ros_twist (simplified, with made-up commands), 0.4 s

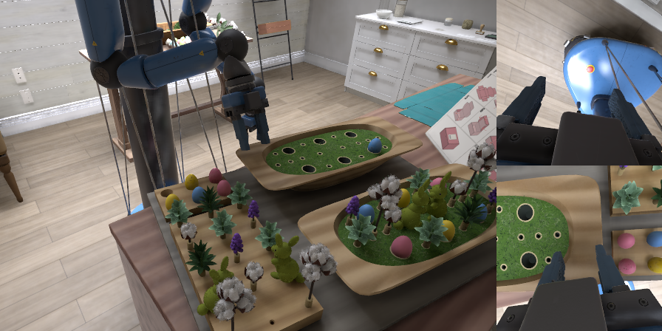R 440 -126 933, 43 -16 -89, -36 -93 -1, 47. L 198 220 682, 0 0 -100, 0 -100 0, 94. Base. Camera 826 -700 1339, -47 68 -57, 81 59 2

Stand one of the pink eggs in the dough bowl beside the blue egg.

right_twist: {linear: {x: -0.140, y: -0.143, z: -0.057}, angular: {x: 0.02, y: 0.07, z: -0.22}}
right_gripper: {position: 0.047}
left_twist: {linear: {x: 0.000, y: 0.000, z: 0.000}, angular: {x: 0.00, y: 0.00, z: 0.00}}
left_gripper: {position: 0.094}
cmd_vel: {linear: {x: 0.000, y: 0.000}, angular: {z: 0.000}}
